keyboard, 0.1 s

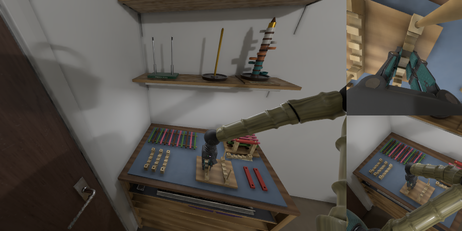R 209 642 469, 1 100 0, -98 1 20, 22. Base. Camera 693, 0 51 86, 100 0 0

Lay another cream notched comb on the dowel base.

> z10
